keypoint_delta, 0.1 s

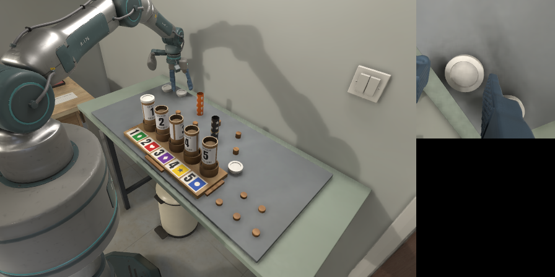R -140 614 1131, 0 100 -1, -100 0 1, 66. Base. Camera 667, 2 63 77, 100 -3 0

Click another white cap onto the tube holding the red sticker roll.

R502520501 B500500500
